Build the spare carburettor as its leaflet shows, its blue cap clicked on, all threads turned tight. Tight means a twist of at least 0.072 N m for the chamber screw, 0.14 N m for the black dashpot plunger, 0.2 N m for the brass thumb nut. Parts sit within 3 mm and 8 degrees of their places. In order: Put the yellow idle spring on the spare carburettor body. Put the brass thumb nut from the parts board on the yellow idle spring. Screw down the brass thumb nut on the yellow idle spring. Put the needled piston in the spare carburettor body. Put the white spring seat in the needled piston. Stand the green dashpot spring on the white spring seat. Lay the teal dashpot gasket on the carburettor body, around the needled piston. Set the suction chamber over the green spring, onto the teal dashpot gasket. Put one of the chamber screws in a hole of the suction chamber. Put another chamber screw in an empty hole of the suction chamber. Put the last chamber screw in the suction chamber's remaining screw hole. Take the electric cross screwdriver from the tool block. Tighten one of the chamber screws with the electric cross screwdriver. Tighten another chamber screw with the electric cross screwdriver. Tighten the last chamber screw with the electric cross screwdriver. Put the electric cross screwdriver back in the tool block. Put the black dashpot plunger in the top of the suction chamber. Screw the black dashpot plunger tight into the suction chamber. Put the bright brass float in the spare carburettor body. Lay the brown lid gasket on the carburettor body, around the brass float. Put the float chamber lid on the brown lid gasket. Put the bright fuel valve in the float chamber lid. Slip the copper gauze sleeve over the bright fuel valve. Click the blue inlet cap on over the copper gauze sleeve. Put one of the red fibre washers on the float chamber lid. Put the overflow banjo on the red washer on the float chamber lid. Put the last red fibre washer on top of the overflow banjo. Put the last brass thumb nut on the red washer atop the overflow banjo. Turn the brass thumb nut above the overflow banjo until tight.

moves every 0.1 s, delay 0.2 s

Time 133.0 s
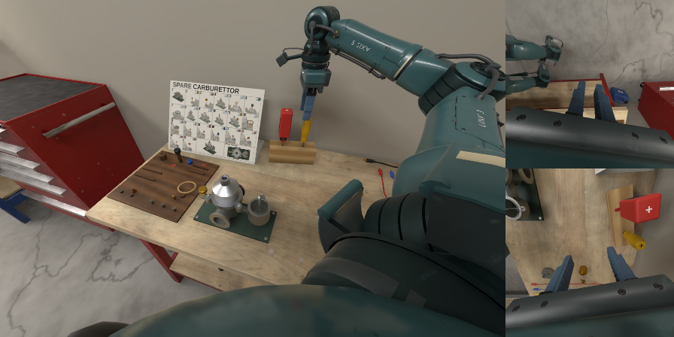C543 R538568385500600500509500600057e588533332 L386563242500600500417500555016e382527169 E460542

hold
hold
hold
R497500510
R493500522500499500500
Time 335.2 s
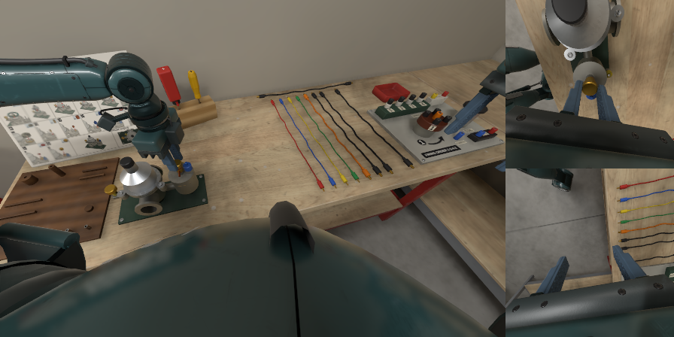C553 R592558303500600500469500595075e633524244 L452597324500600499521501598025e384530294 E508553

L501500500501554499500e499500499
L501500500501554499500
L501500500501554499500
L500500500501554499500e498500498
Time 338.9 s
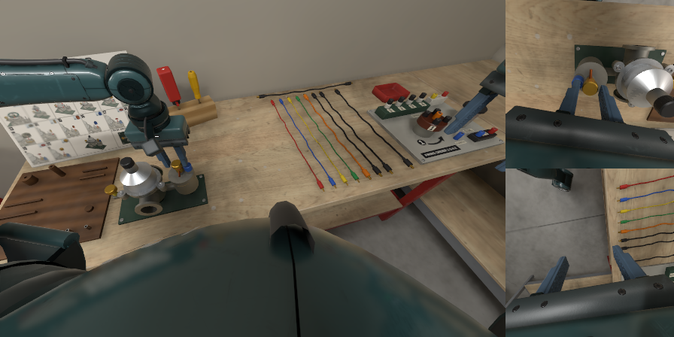C553 R592559303500600500469500595075e633524244 L452597325501600500401501489032e384530293 E508553

hold
hold
hold
L500500500500504500500
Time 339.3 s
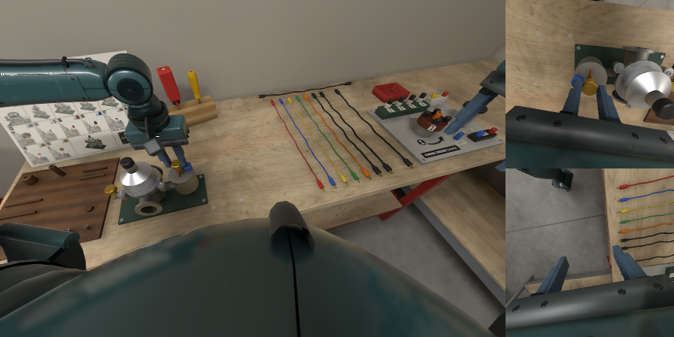C553 R592559303500600500469500595075e633525244 L452597324501600500401501488025e384530293 E508553

L500500500500523500500
L500500500501542500500
L500500500501551500500e502498501
L500500500501553500500
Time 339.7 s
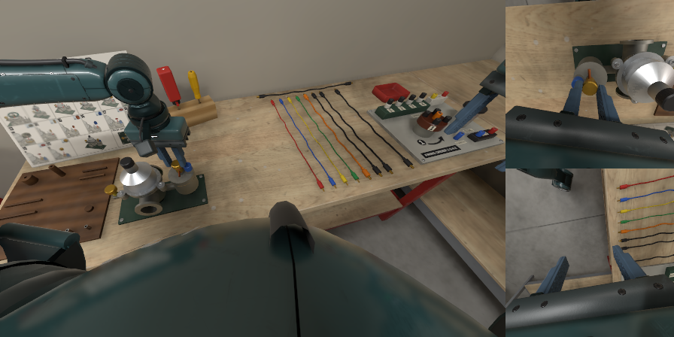C553 R592559303500600500469500595075e633525244 L452597324501600499401501511025e384530293 E508553

L500500500501554500500
L500500500501554500500
L500500500501554500500e500499500
L500500500501553500500
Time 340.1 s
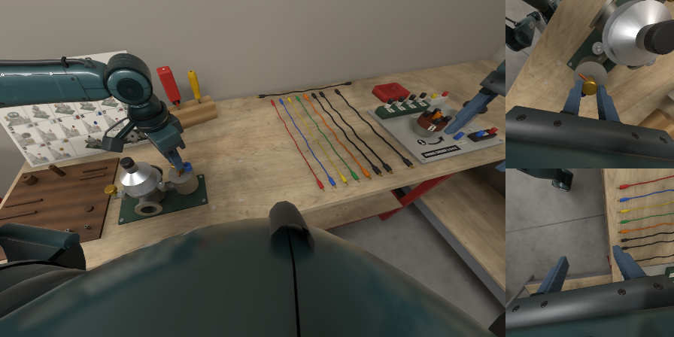C553 R592558303500600500469500595075e633525244 L452597324501600499439501579025e384530293 E508553

L500500500502553501500
L500500500502554500500
L500500500502554500500e499498499
L500500500502553500500
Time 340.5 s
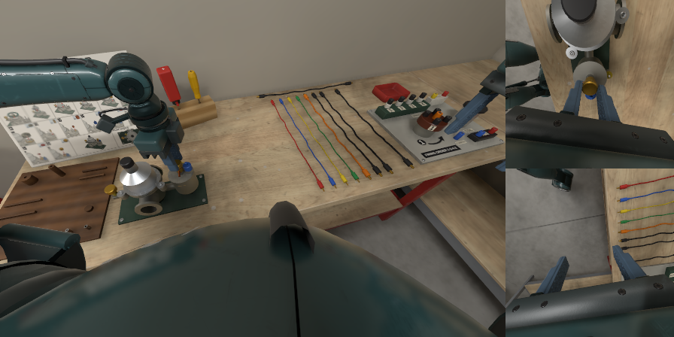C553 R592558303500600500469500595075e633524244 L452597324500600499514501599025e384530294 E508553

L500500500501553500500
L500500500501554499500
L500500500501554499500e500499499
L500500500501554500500
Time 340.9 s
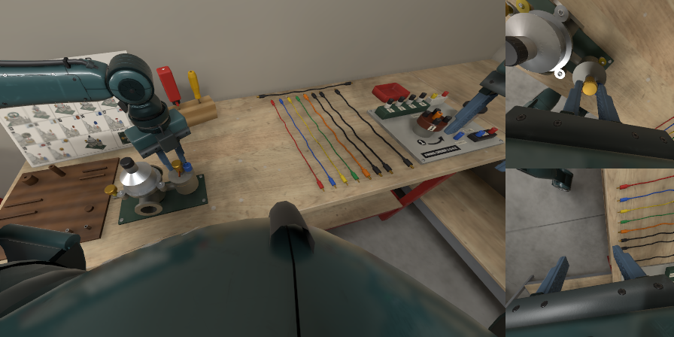C553 R592559303500600500469500595075e633524244 L452597324500600499581500558025e384530294 E508553

L500500500501554500500
L500500500501550500500
L500500500500532500500
L500500500500512500500
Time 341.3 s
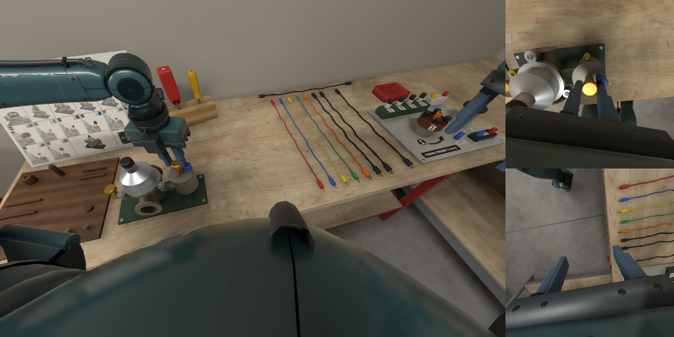C553 R592558303500600500469500595075e633524244 L452597325500600500599499483025e384530294 E508553

hold
hold
L500500500500523500500e500497500
L500500500501541500500
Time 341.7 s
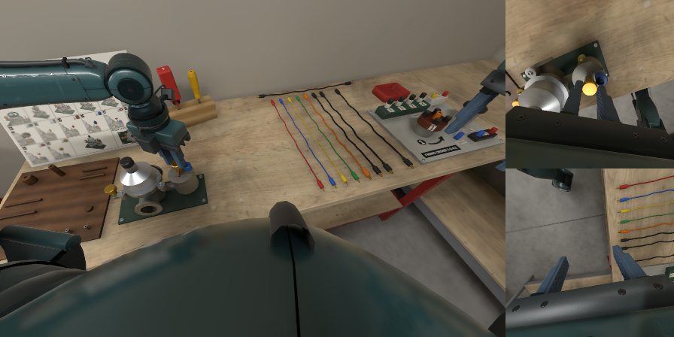C553 R592558303500600500469500595075e633524244 L452597324500600499594499465025e384531294 E508553

L500500500501531500500
hold
hold
hold
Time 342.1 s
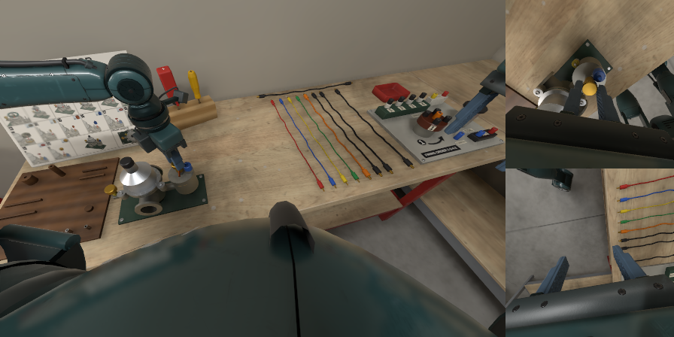C553 R592558303500600500469500595075e633524244 L452597324500600500573500432025e384531294 E508553

L500500500500501500510
L500500500500501500508
hold
hold
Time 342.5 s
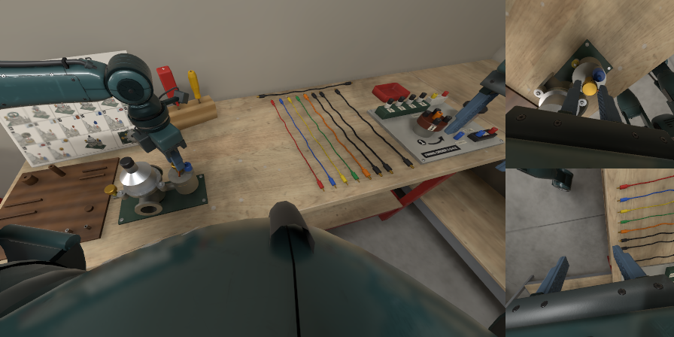C553 R592558303500600500469500595075e633524244 L452597324500600500573500431033e384531293 E508553

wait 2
L500490500
L498480500
L489470501
L481466502
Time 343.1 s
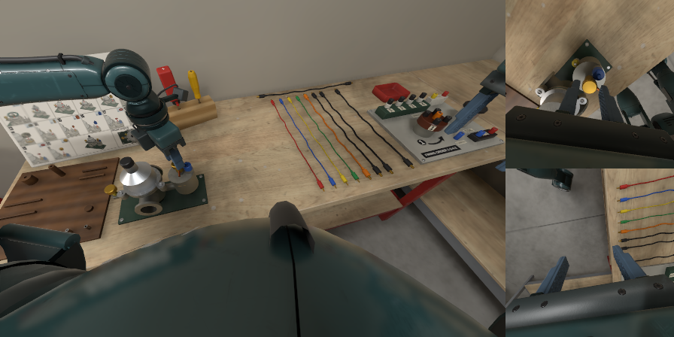C553 R592558303500600500469500595075e633524244 L452594324500600500573500431032e384530293 E508553

L485477501
Le498508498
Le500517503
L500501501e500518503
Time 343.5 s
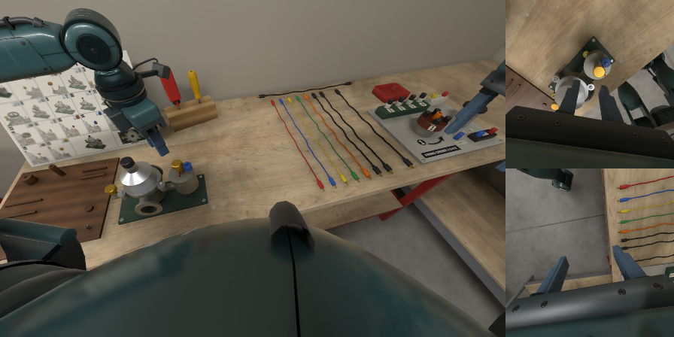C553 R592558303500600500469500595075e633524244 L447583325501600500573500431032e381528288 E508553

Le501516503
Le501515503
Re500500500 L500500500e501516502
Le502516502
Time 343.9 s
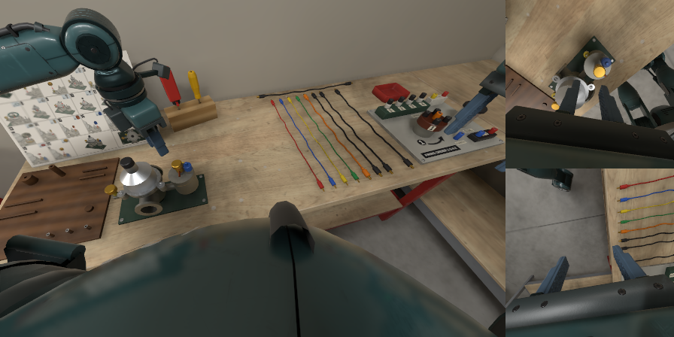C553 R592559303500600500469500595075e633525244 L447583325501600500573499431032e380536289 E508553

Le502518502
L499500500e503518502
L497498500500500500540e503515501
L483487501500500500540
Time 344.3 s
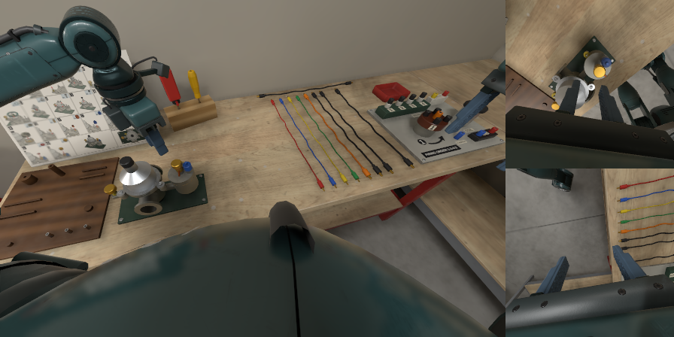C553 R592558303500600500469500595075e633525244 L447583325501600500573499431032e381542290 E508553

L468475503500500500540
L460470503500500500536
L461472503
L469479503
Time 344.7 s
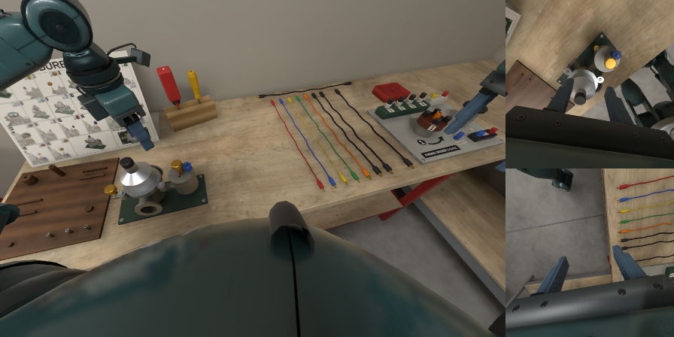C553 R592558303500600500469500595075e633524244 L437576326501600500573499431057e379544286 E508553

Re500500500 L479485502500500501500e498508496
L489492501e501513501
L496499500e501506501
Le500501500
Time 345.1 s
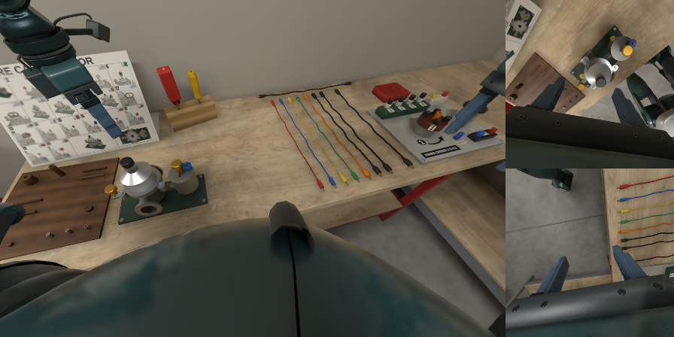C553 R592558303500600500469500595075e633524244 L425567327501600500573499431080e375543280 E508553

hold
hold
hold
hold
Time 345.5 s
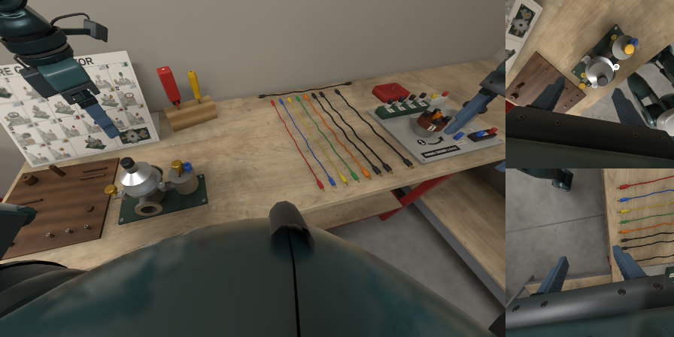C553 R592559303500600500469500595075e633524244 L425567327500600500573499431080e375544280 E508553

hold
hold
hold
hold
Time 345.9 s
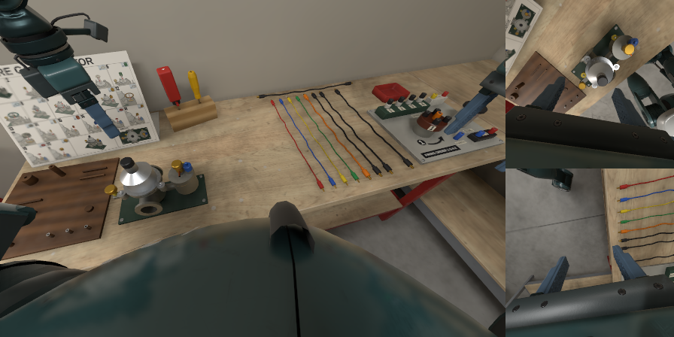C553 R592559303500600500469500595075e633524244 L425567327500600500573500431080e375544280 E508553

done
